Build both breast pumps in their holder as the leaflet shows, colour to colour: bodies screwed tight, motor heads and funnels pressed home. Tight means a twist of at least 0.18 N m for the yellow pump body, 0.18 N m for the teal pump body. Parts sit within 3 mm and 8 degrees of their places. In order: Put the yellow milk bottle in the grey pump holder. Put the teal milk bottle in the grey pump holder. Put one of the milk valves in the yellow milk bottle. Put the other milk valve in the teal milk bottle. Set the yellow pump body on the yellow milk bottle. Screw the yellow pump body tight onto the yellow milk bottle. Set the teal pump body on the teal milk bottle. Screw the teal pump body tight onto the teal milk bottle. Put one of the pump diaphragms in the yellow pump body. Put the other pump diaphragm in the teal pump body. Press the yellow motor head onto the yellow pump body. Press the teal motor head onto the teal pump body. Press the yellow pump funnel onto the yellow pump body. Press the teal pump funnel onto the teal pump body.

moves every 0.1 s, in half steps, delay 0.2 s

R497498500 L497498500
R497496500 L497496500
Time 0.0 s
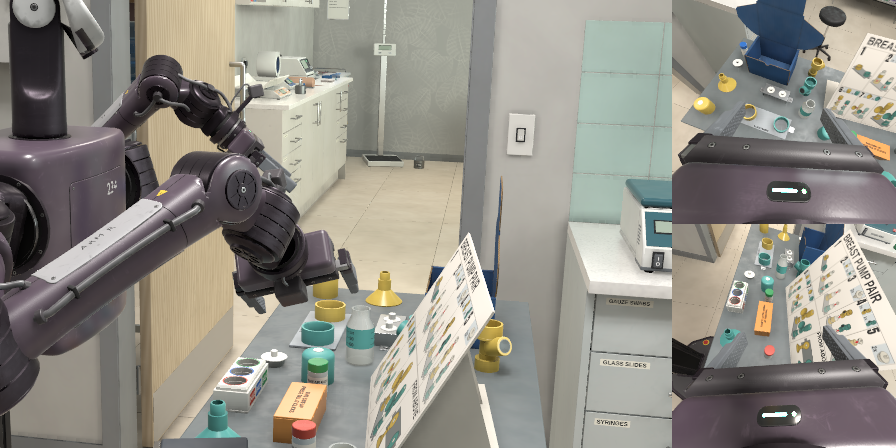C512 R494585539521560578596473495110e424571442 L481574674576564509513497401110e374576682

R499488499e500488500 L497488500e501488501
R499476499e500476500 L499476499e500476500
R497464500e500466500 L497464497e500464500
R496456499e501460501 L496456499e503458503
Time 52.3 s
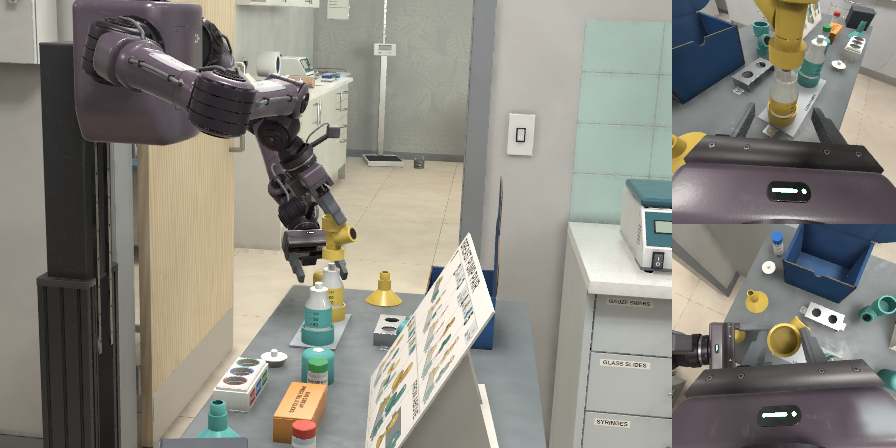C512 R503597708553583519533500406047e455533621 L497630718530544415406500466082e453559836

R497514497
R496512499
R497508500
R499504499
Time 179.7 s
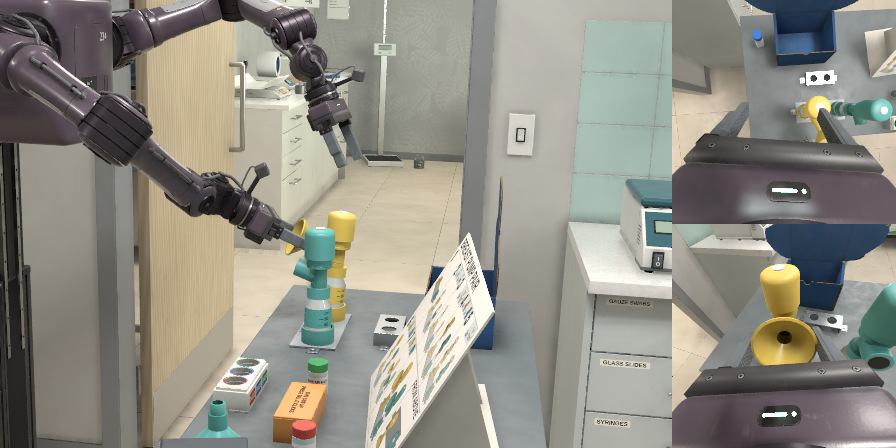C512 R490609706587546519521501402078e413544620 L510572730542590487470500405100e440490800

hold
hold
hold
hold
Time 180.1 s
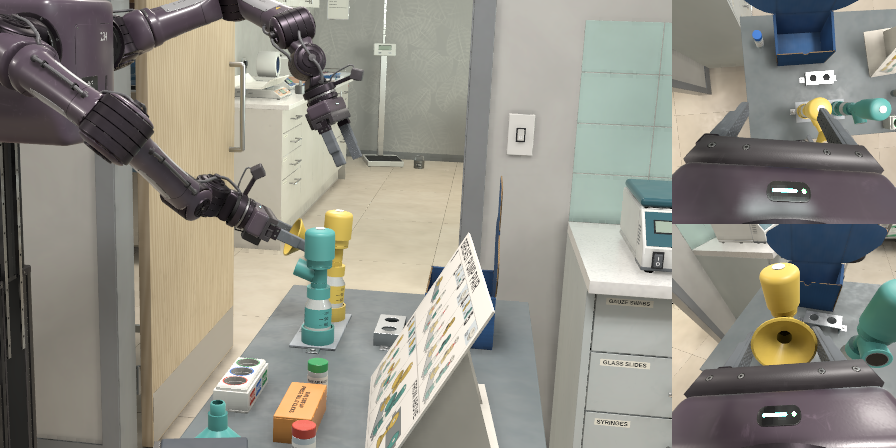C512 R488609706587545520521501402078e413544620 L509571730543589486469500405100e440490800

hold
R494502497499504499500
R490504498499506496500
R489506503500512494500
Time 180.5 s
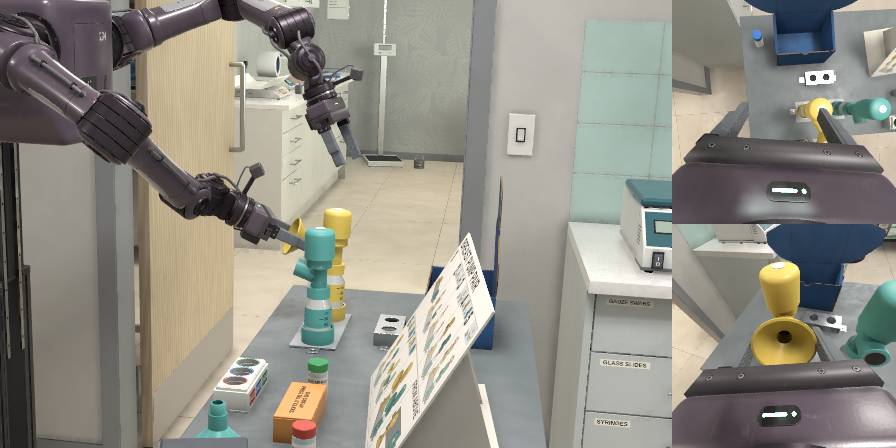C512 R488608705587545519521501402078e413544619 L509571730543589486469500405100e440490800

R489506506500516494500
R490506510499520496500
R491504511499524496500
R491502511499526496500
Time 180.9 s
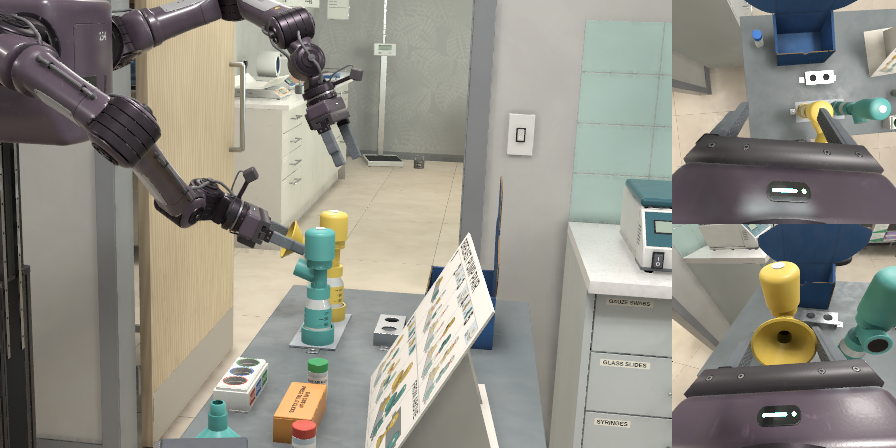C512 R486610706590541511512501401078e416546624 L509571730543589487469500405100e440490800

R494500511500524497500
R496498510499520499500
R496498507500516500500
R497498503500512500500
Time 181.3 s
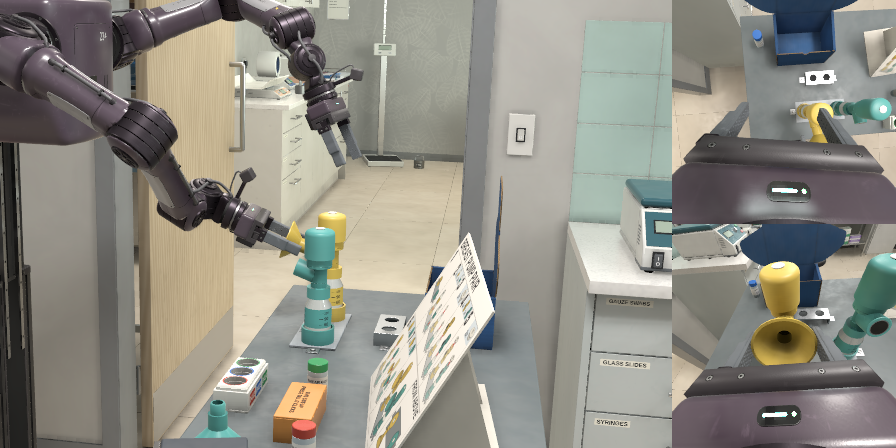C512 R486611709592540494493501400078e420548636 L509571730543589486469500405100e440490800

R496498501500506500500
hold
R496498499500502500525
hold
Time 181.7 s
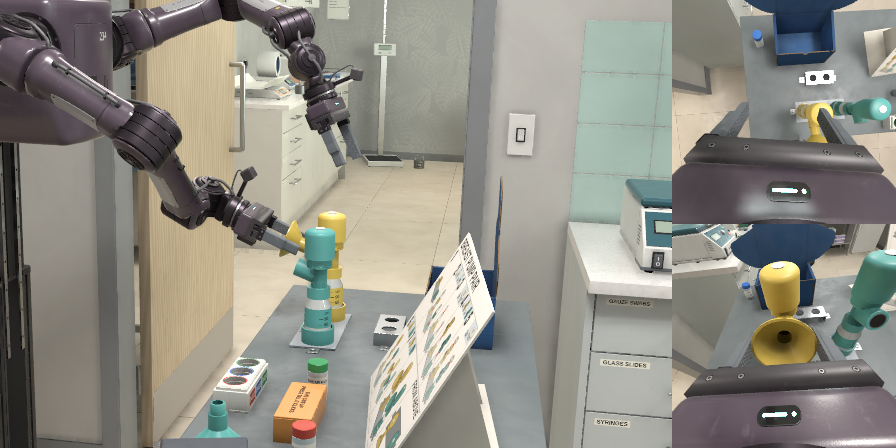C512 R486611710591540487486501401078e421550642 L509571730543589486469500405100e440490800

hold
hold
hold
hold
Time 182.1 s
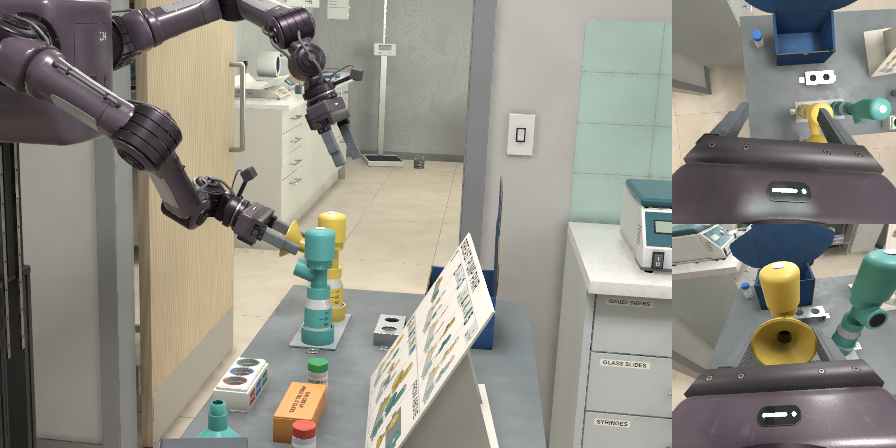C512 R486611710591540487485501401084e421550642 L509571730543589486469500405100e440490800

hold
hold
R494496500
R479490501
R459480507
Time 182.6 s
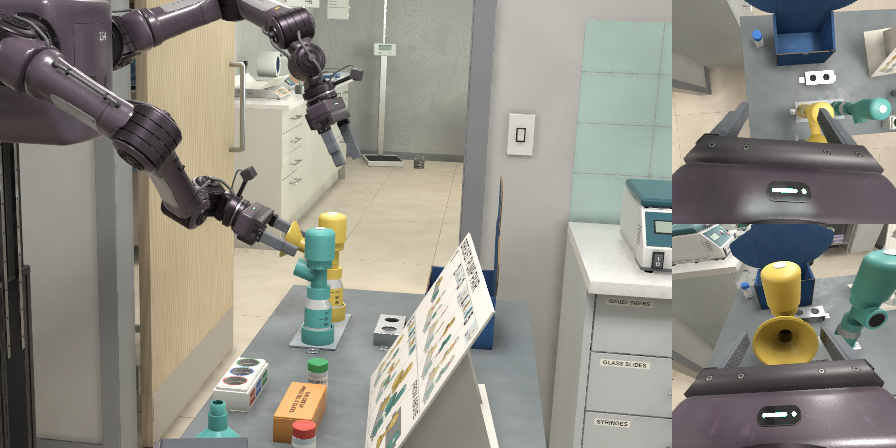C512 R486611710591540486485501401103e421550642 L509571730543589486469500405100e440490800

R446464525501502501500
R443452542501508504500
R451446550504514507500
R463446539508518511460
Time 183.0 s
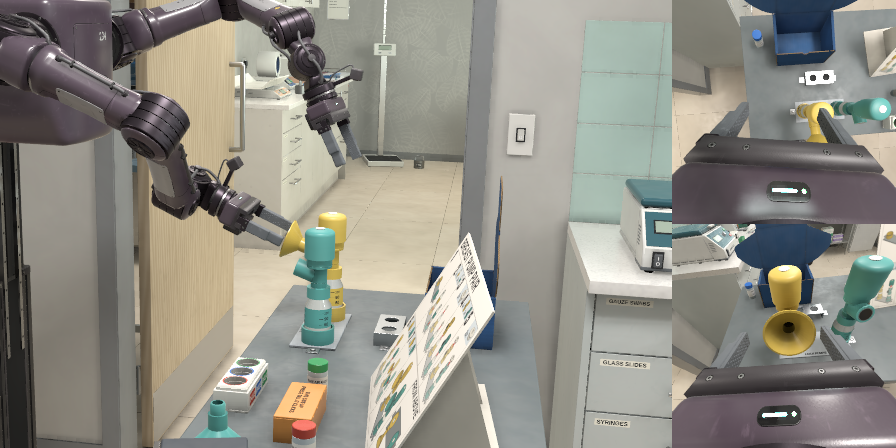C512 R477606714590541486484501401103e424545644 L509571730543589487469500405100e440490800

R473464481508522514460
R481486421508522514460
R488500388507518510500e481496418
R490506384507516507460e474494416
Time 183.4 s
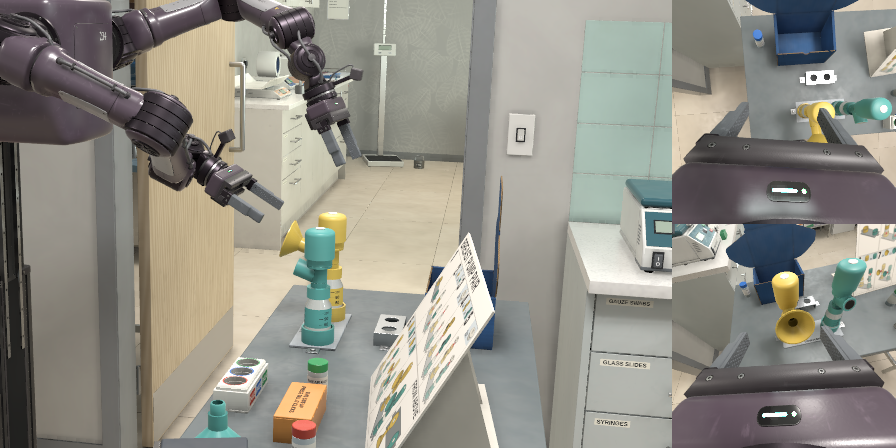C512 R470596716583550475469504405103e425545648 L509571731543589486469500405100e440490800

R490506390507516507472e463502413
R490508392506516509500e451510416
R490508395506514509500e441514417
R491508394506514509500e432520421
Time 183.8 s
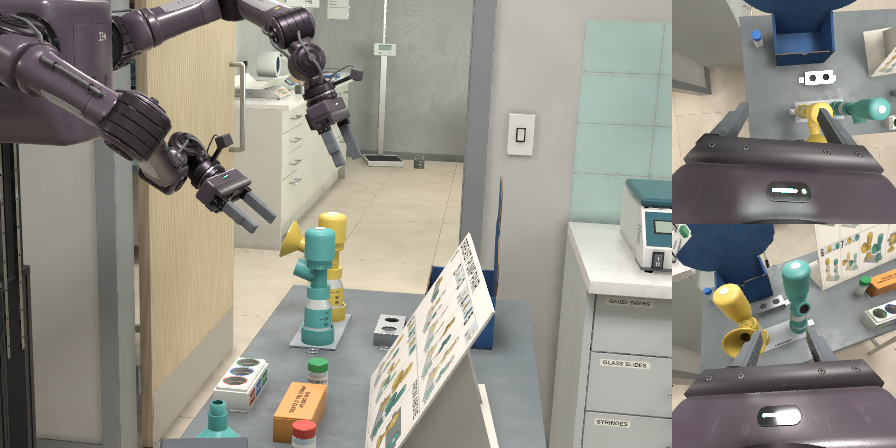C512 R468598691576557469457507410063e419544629 L509571730543589487469500405100e440490800

R488510391506514509500
R488510391506516509500
R490512395506516509500
R491514402504514507500
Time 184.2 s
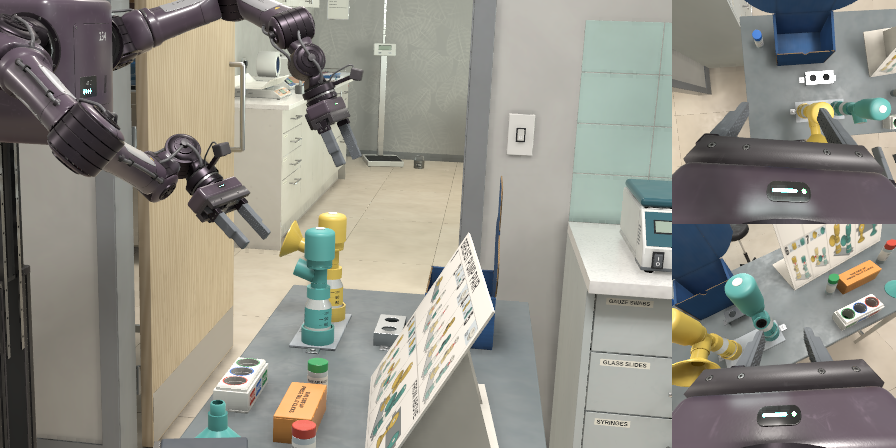C512 R466600667568564464447508415056e404547611 L509571730543589486469500405100e440490800

R492516412503512506500e407570499
R492516424503510506500e414576520
R492516432503510506500
R492518432504510504500
